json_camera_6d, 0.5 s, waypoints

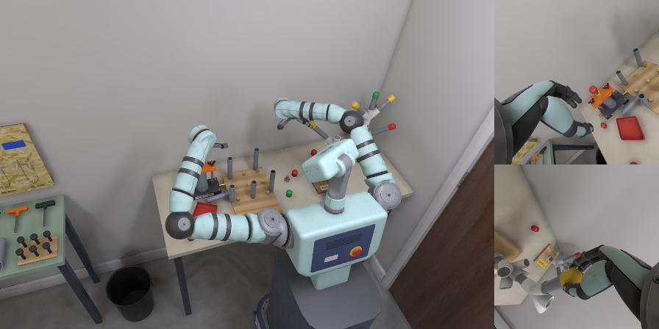R 289 -184 1681, 77 56 30, 11 -58 81, 23, tips 13 21 104, 21 57 105, 5 57 105. L -172 -33 1411, -4 70 72, 31 69 -65, 41, tips 13 -12 105, 20 -66 105, 5 -66 105. Base. Camera 1417, 3 -69 -72
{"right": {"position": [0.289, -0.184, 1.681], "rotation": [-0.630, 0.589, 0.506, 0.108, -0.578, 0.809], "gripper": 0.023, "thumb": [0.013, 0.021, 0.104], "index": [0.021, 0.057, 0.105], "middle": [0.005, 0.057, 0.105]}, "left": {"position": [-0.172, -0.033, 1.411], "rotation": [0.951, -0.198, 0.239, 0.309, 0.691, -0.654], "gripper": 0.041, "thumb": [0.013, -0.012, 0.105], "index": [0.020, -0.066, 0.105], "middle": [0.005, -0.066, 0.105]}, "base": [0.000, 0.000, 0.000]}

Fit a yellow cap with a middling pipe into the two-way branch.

{"right": {"position": [0.302, -0.195, 1.674], "rotation": [-0.747, 0.486, 0.453, 0.122, -0.569, 0.813], "gripper": 0.009, "thumb": [0.015, 0.039, 0.099], "index": [0.018, 0.047, 0.103], "middle": [0.005, 0.049, 0.102]}, "left": {"position": [-0.173, -0.032, 1.411], "rotation": [0.951, -0.198, 0.239, 0.309, 0.691, -0.654], "gripper": 0.041, "thumb": [0.012, -0.013, 0.105], "index": [0.020, -0.066, 0.105], "middle": [0.005, -0.066, 0.105]}, "base": [0.000, 0.000, 0.000]}
